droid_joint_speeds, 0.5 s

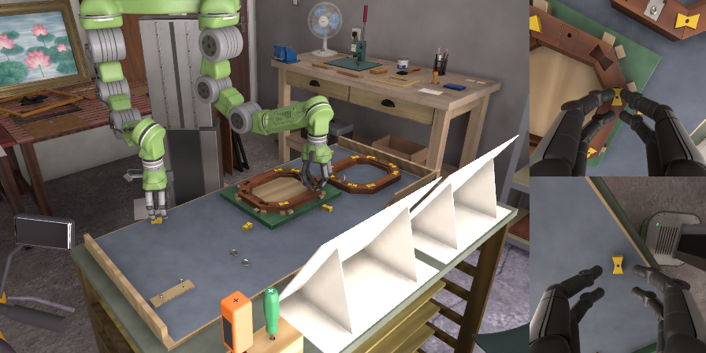R joints -31 -5 57 57 127 139 -28, 458 31 933, 0 0 -100, -99 -10 0, 41, tips 19 -29 147, 18 29 147, -18 29 146, -18 -29 146. L joints 53 -18 67 63 121 147 -47, 323 514 951, 0 0 -100, 42 91 0, 6, tips 19 10 147, 18 -12 147, -18 -11 147, -18 11 147. Torso joints 777. Base. Camera 1575 401 1633, -89 -4 -46, -3 100 -2

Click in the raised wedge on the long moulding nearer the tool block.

[0.00, 0.01, -0.01, -0.01, 0.00, 0.00, 0.00, 0.67, 0.000, 0.000, 0.000, 0.000, 0.000, 0.000, 0.000, 0.000, 0.000, 0.000, 0.000, 0.000, 0.02, 0.02, -0.10, 0.03, 0.07, -0.08, 0.04, 1.00, 0.000, -0.032, -0.013, 0.000, 0.045, -0.021, 0.000, 0.044, -0.021, 0.000, -0.043, -0.021, 0.000, 0.000, 0.000, 0.000]
